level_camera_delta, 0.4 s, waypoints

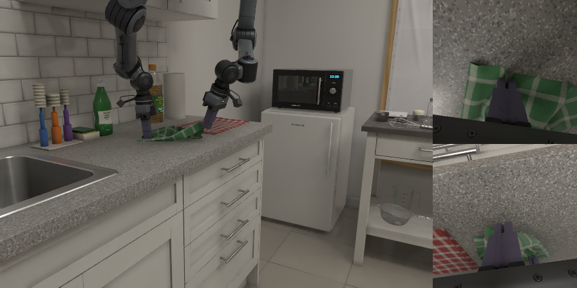R -32 241 1291, -33 93 17, -46 0 -89, 2. L -266 296 1349, 6 100 0, 3 0 100, 2. Base. Camera 1220, 0 24 97, 100 -1 0

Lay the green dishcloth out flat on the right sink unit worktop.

R501500500500500500498 L502493495497499499498 B500500500
